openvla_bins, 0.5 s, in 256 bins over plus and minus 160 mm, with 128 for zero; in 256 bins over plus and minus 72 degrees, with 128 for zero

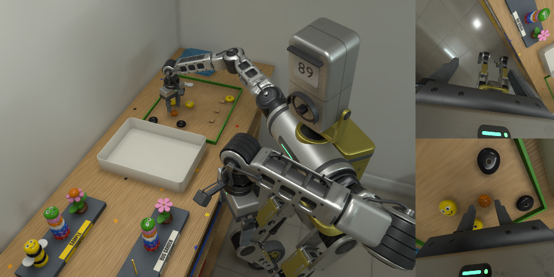R -159 -146 1631, -1 73 68, -70 48 -52, 43. L 59 179 785, 0 73 69, -33 -65 69, 110. Base. Camera 1069, 1 -73 -69

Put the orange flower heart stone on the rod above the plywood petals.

129 134 133 128 128 128 100 128 128 128 128 128 128 255 128 128 128
